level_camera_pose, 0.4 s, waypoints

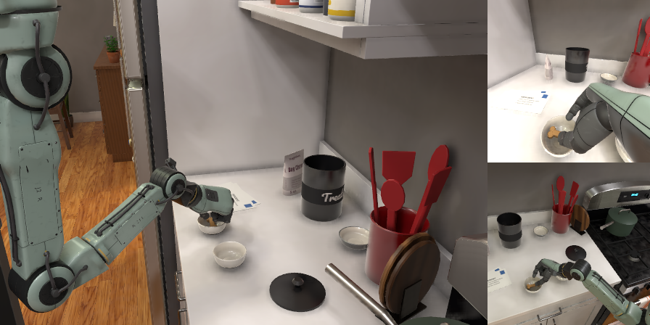R -88 639 1111, -9 84 53, 98 -2 20, 15, tips 20 32 149, 20 80 150, 8 52 89, -13 48 80. Camera 707, 0 39 92, 100 0 0
R478660528491584553598498520015t500500500i500500500m500500500r500500500

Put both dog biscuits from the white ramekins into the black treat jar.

R476667531488584553598500521014t500501500i500498500
